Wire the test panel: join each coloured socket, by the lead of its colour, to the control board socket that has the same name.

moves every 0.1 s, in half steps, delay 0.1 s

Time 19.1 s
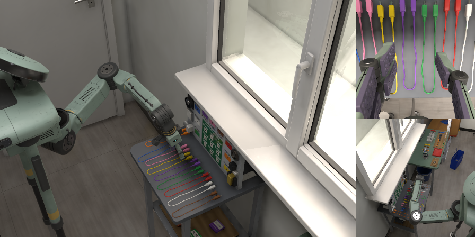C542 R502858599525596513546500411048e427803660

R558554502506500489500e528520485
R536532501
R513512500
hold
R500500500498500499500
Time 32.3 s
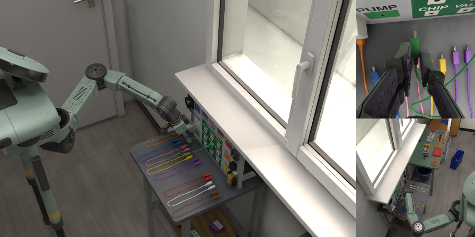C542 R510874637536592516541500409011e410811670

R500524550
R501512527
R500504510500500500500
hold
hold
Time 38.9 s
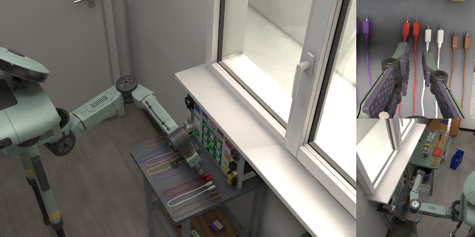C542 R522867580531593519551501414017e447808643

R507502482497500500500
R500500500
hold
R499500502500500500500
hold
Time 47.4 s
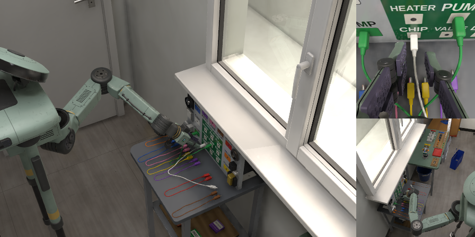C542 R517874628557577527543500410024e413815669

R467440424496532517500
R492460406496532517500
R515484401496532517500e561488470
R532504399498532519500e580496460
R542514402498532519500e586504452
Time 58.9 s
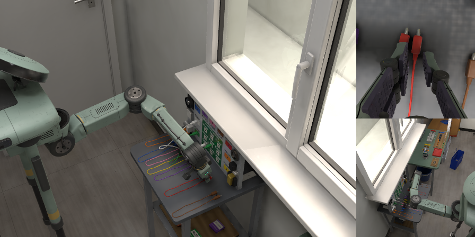C542 R529885586520593530558514420019e456813633

R502508501500500500500
hold
hold
R500504500500500500481
hold
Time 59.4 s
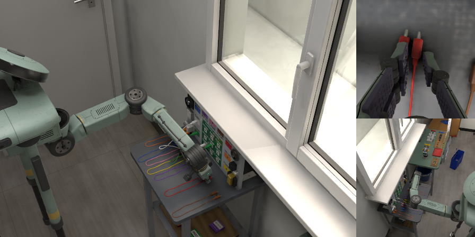C542 R530887587520593531559514420019e456815632

hold
hold
hold
hold
hold
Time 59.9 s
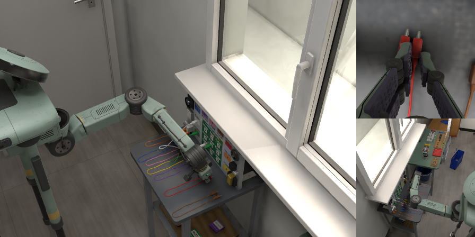C542 R530887587520593531559515420007e456815632

R497514503
R500502500500500500500
hold
hold
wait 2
R500500500500500500520
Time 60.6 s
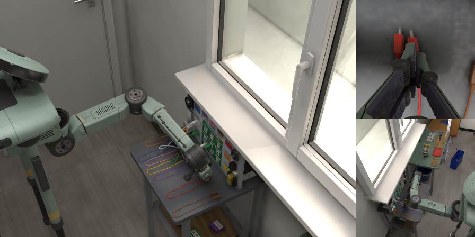C542 R530887586520593531559514420000e456814632

hold
hold
hold
hold
hold
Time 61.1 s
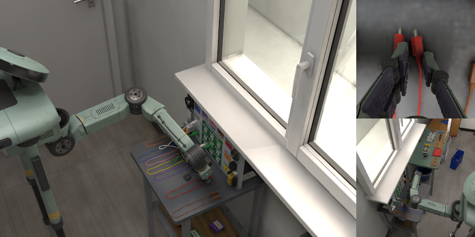C542 R530887586520593532559514420020e456814632

hold
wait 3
R502500501
hold
hold
hold
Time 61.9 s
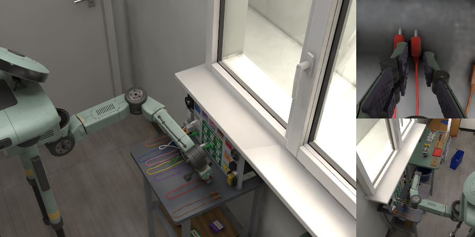C542 R530887587520593532559514420020e456814632

R497482495498498499500
R493468489498496496500
R495470493496490489500
R502490501493482484500
R508508506492480481500
R511518509496482483500
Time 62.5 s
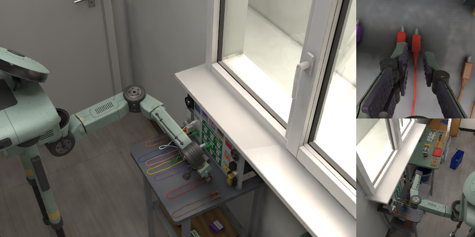C542 R529882586524592530565508424020e455813634

R509524508498490490500e496510507
R509526508498496496500e500508503
R506518508
hold
hold
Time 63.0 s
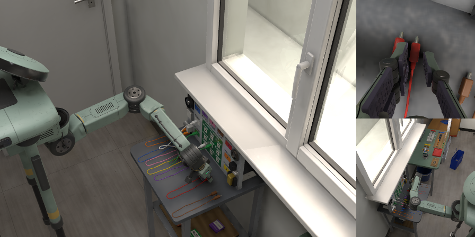C542 R531887587529591530572500430020e454815635

R491482495
R484458492499504502500
R481446495497516503500
R481454505496526505500e473470530
R483462514495532506500
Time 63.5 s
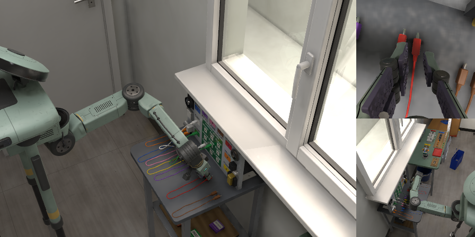C542 R529880586530591528568500427020e453812637

R482464522495532506500
R483466527495532506500
R483474527496530507500
R489484520498520506500
hold
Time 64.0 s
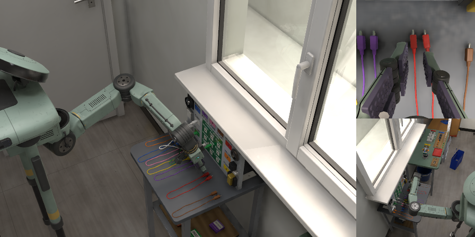C542 R524871592531594516545500411020e443808648

hold
hold
hold
R510540503500488500500
R518580507500480500500e521536487
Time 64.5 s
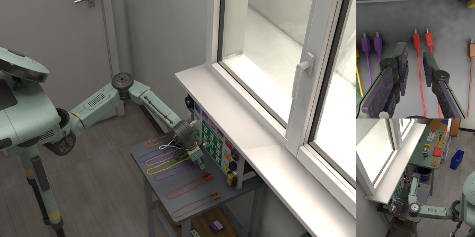C542 R524870593531594514542500409020e442808649

R518592507500482500500e519538487
R513568506
R506538505501496498500
hold
R500504500500500500500
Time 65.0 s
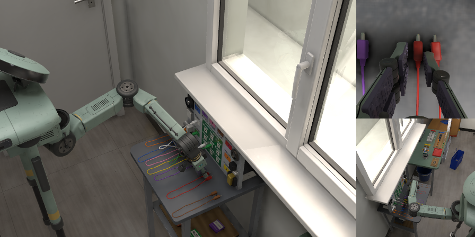C542 R527887594529594518552500415020e446816646

hold
R500504500500500500480
hold
hold
hold
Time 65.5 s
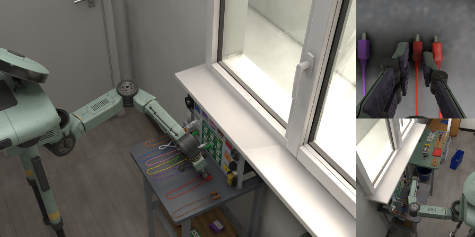C542 R527887595529594519553501415014e446816646

hold
hold
hold
hold
R490472500
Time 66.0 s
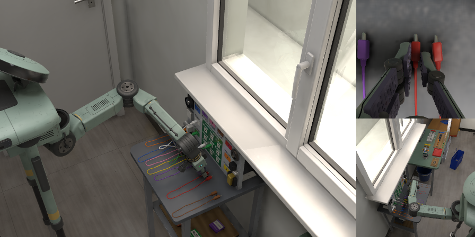C542 R527887595529594519552501415011e446816646

R479442503
R470414517500502497500e470452524
R466408534501504498500e454444534
R470420561501504498500e442452543
R478444583501504498500e436474546
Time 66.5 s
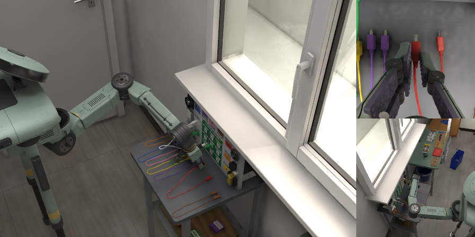C542 R522872598531593518551500414011e440807651

R487466601503504497500e435490547
R491484605e437502544
R498502602503502497500e443506538
R504516589503504497500
R510530557
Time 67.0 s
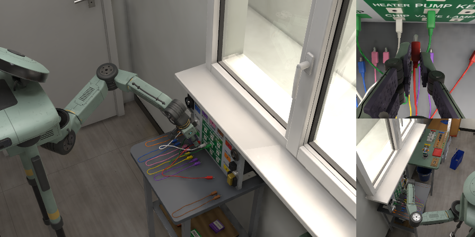C542 R518864622533592518548500413011e423805662

R512534526
R509524508
hold
hold
hold
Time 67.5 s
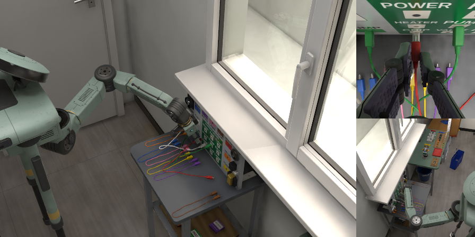C542 R520870630534592519547500412011e421809664

R507500501
R512498502
R512498505
R511500506
R509500505
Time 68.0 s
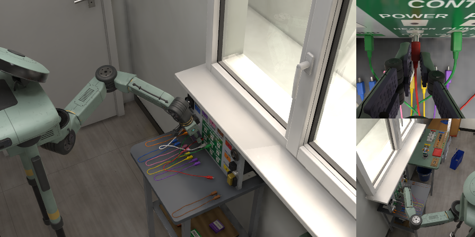C542 R522870631534592519547500412011e422809664

R507500504
R506500502
R506500502500500497500
R504498501505500488500
R503494500511500478500e480490509
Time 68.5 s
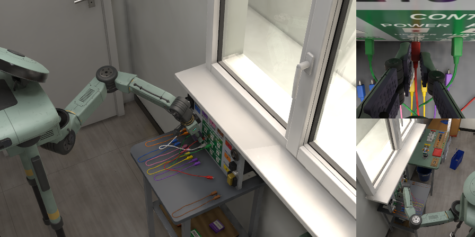C542 R523870632535592519548500412011e423810664

R502492501514500473500
R502492501514502473500
R501496498514502473500
R501498498512500473500
R506500499507500482500
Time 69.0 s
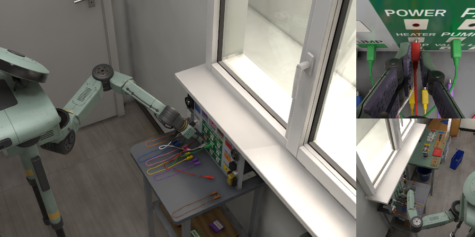C542 R523870631553579530548501412011e418809666

R510500503e500500500
R515500507
R518502507
R518504507
R518504507
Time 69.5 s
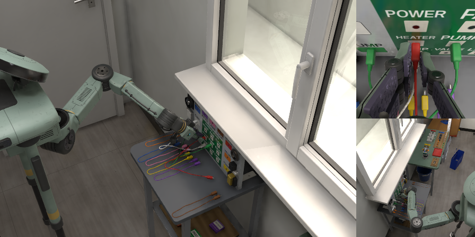C542 R523870632556577531548500412011e417810666

R518504510501502496500
hold
hold
R513504506
R509502505
R504502501
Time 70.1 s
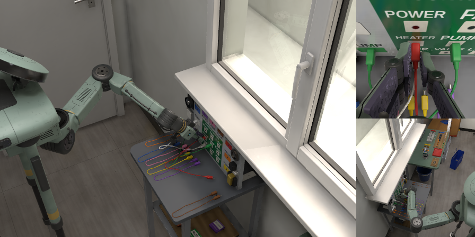C542 R524870632556577531548500412011e418810666

R501502498
hold
hold
R501500498500502500513
hold
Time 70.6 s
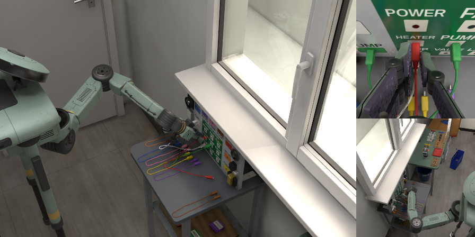C542 R523870632557576531548500412011e417810667

hold
hold
hold
hold
hold
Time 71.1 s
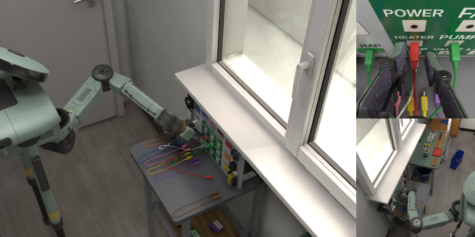C542 R524870632558576531547500412024e417810667

hold
R484480492
R468458482499506502500e475468505
R463450469496516507500
R469460462494526513500
R481474451494532516500
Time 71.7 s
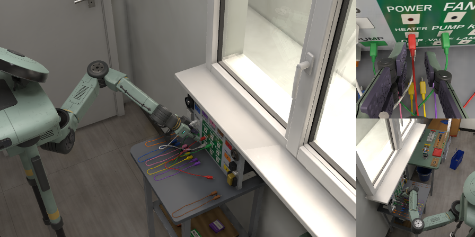C542 R518862627557578525540500409024e413806668

R493488442494534516500
R505502437496534517500e525494489
R513512438496534517500
R517516439497534516500
R517520442499534517500
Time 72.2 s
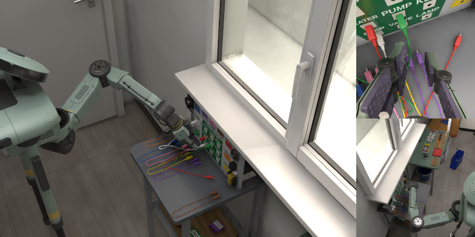C542 R518861612550587506512500401024e416804666

R517520442500534516500
R517520442500532516500e549508473
R517520442502532517500
R515516447503530515500
R510510466502520510500
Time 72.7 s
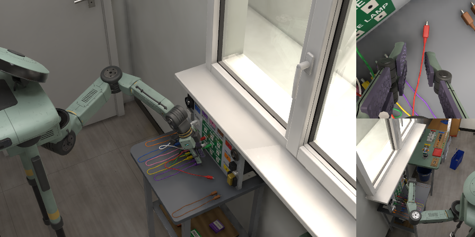C542 R522867597536593493482500402024e429807659

hold
R500500500
hold
R503506500
R511530496
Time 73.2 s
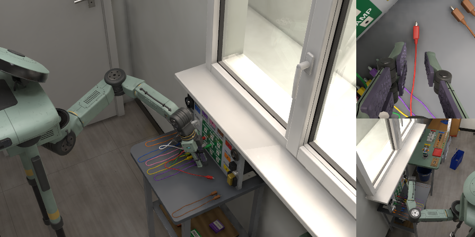C542 R523868594533594492476500403024e433808656

R522558492
R528574492e524534486
R528574492498498499500e521532487
R522560492
R518546494
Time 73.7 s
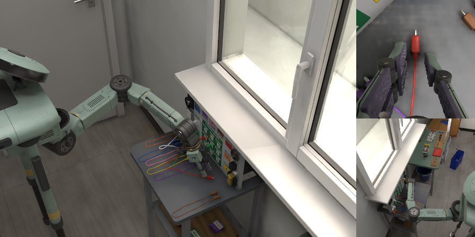C542 R529883592533594492477499403024e438815654

R510526498
hold
R500504500
hold
R500504500500500500476
hold
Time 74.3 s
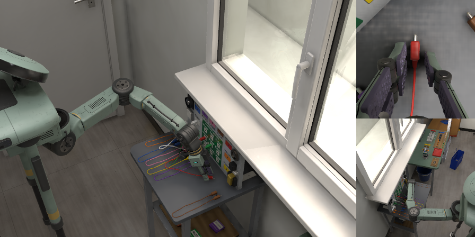C542 R531887592533594492477500403024e440819653

hold
hold
hold
R500502497
hold
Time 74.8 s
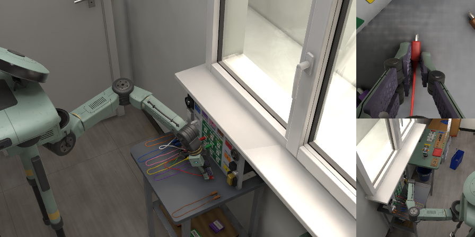C542 R531887592533594492477500403011e440819653

hold
R491472498498498499500
R484442500500492497500
R487420500499480494500e489452504
R497418495499468492500e493442496
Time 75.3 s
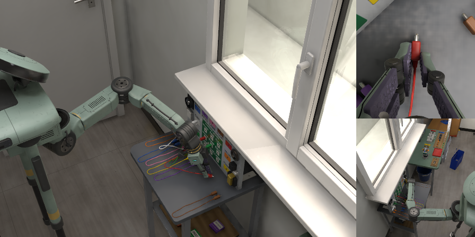C542 R529882592535594493479500402011e439816654

R506420489498464490500
R513420485499462489500
R514422486500462490500
R516420484502462488500e515444466
R516420484502462488500e517442460
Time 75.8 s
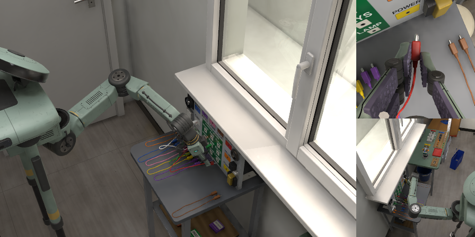C542 R531861589543590504510500401011e439803650

R517420486503462490500e523464459
R523428491503464490500e530488460
R529440496505466491500
R533470507504476493500
R535498514503488497500
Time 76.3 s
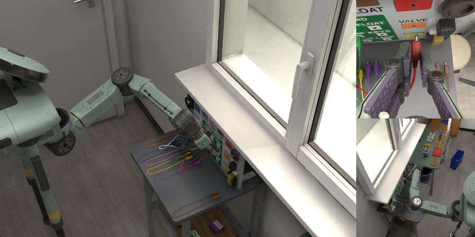C542 R536842587547586521542500409011e446795639

R524510515501496498500
hold
R500500500
hold
hold
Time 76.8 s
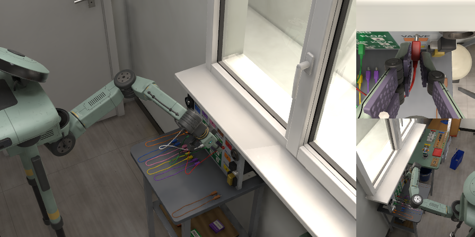C542 R541842589547585525547500412011e448795637

R504502501
R510502503
R513502506
R512500505
R509500505
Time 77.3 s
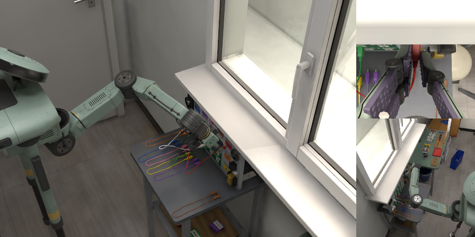C542 R543842589547585525547500412011e449796636

R507500504
R506500505
R507498504
R507496504504500493500
R504492501507500485500
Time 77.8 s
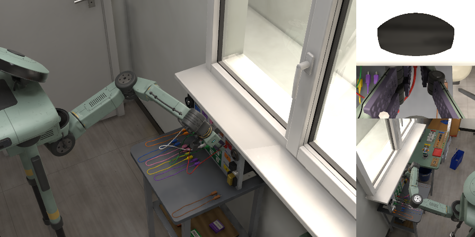C542 R544842590547585525547500412011e449796636

R503488500509500479500
R503488500509500479500
R506494502507500485500e496506507
R510498503e503520505
R515500507e505520504
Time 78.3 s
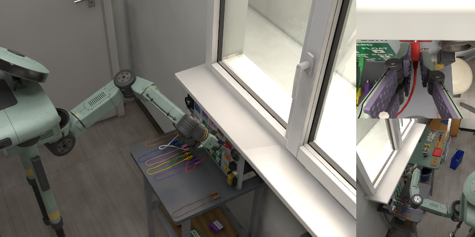C542 R544841590556577531548500412011e448796637

R516502508501502496500
R519502508
R521502509
R519502508
hold
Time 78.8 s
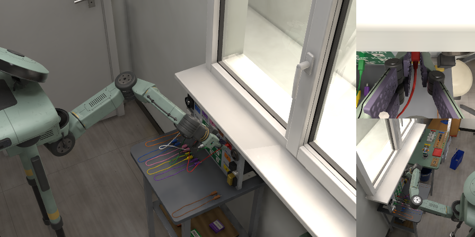C542 R545841591556577531548500412011e449799637

hold
R512502505
R507502504
R503502500
R498500499
hold
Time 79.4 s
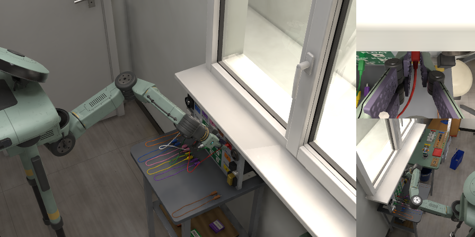C542 R545841591557576531547500412011e449799638

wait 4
R498498496
hold
hold
R497498497500500500513
hold
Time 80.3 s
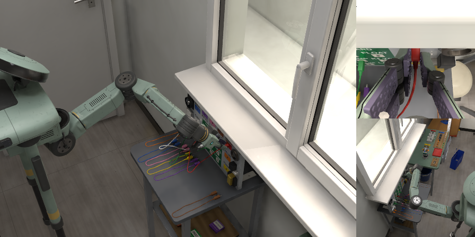C542 R545841591558576531547500412011e448799638

hold
hold
R502502501
hold
hold
hold
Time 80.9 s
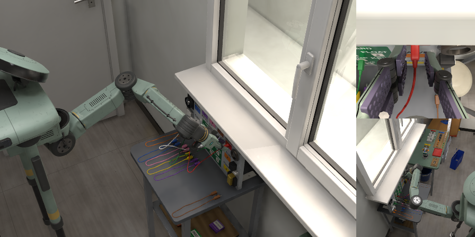C542 R545841591558576531547500412024e448799638

hold
hold
hold
R502500501
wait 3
R482478490499500502488
R460458483497500503500
R433452481494502511500e478468511
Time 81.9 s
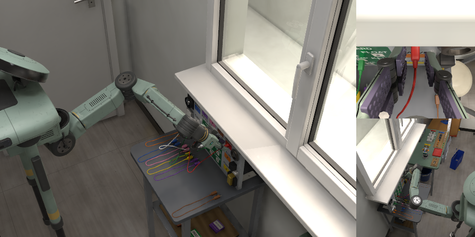C542 R544840590557576531547500412024e448798638

R418470489491502521500e472474521
R409504503487502528500e469494534
R409538519487502528500
R414558525487502528500
R416562526487502528500
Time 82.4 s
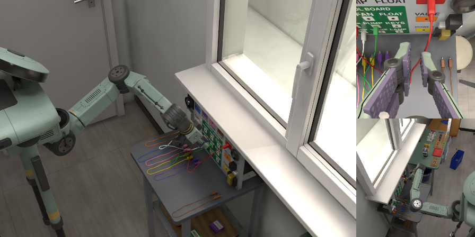C542 R524836589545587523546500411012e441795645

R415564528487502528500e462538549
R416564529487502528500e459538547
R417564528487502528500e459540544
R417564525487502528500e458544541
R416562526487502528500e455542538
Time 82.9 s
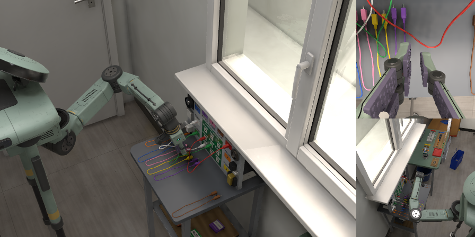C542 R502852596523597511544500410012e431805658

R419562526487502528500
R427554525490502525500
R439544520491502521500
R464526512
R488510505498500506500
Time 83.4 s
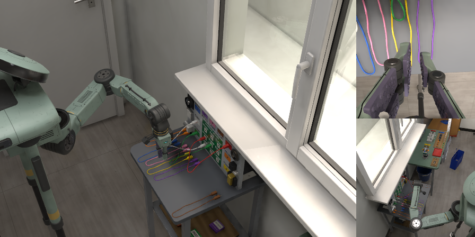C542 R483867602502600501542500409012e419816666

hold
R501500498
hold
hold
R500532500
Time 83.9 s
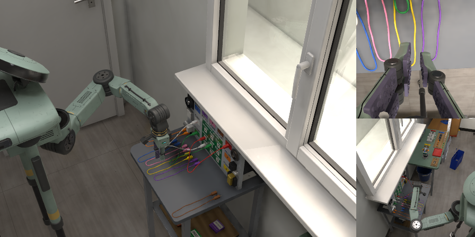C542 R481868602500600500542500409012e419817667

R499566502501502498500
R499582502500504500500e496536505
R499576502500504500500
R499564502
R500550500
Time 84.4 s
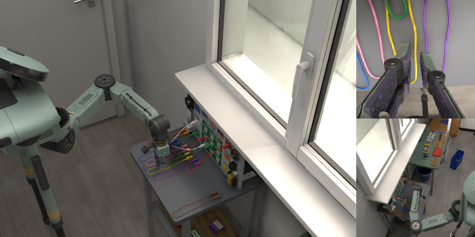C542 R481885602500600500540500408012e418824667

R502526501
R500510500
hold
hold
R500508500502500501488
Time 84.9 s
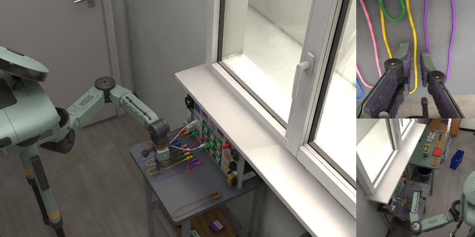C542 R481888602501600500540499408012e418828667

hold
R500508503
hold
R499506504
hold
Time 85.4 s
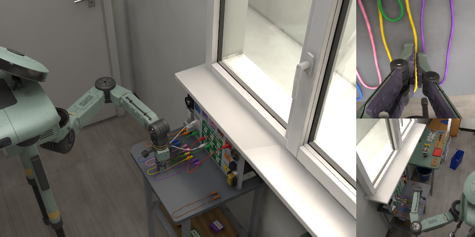C542 R481889602501600500540499408001e418828667

hold
hold
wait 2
R491504495
R479502485
R463500467e502496501
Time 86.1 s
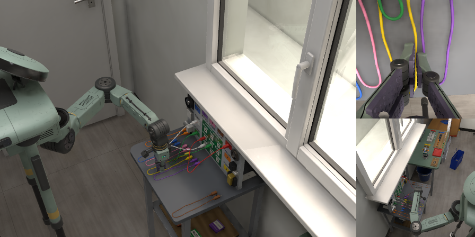C542 R480889602501600500540500408001e418828667

R449500452e508494496
R442500444e512496495
R439500442
R438500441
R439500442
